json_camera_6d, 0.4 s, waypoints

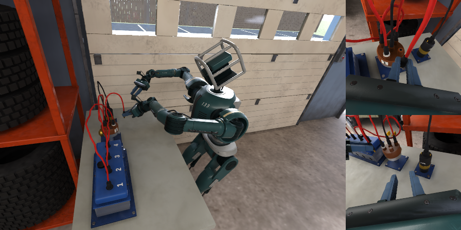R -281 -151 1315, -55 77 -31, -80 -38 47, 29. L -297 -7 1132, -87 29 41, 23 -51 83, 15. Base. Camera 839, 8 -84 -54
{"right": {"position": [-0.281, -0.151, 1.315], "rotation": [-0.245, -0.507, -0.827, -0.798, -0.379, 0.468], "gripper": 0.029}, "left": {"position": [-0.297, -0.007, 1.132], "rotation": [-0.445, -0.814, -0.373, 0.229, -0.506, 0.832], "gripper": 0.015}, "base": [0.000, 0.000, 0.000]}

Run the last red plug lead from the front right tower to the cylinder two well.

{"right": {"position": [-0.283, -0.159, 1.325], "rotation": [-0.246, -0.504, -0.828, -0.799, -0.378, 0.467], "gripper": 0.029}, "left": {"position": [-0.328, -0.021, 1.160], "rotation": [-0.442, -0.812, -0.382, 0.217, -0.509, 0.833], "gripper": 0.000}, "base": [0.000, 0.000, 0.000]}
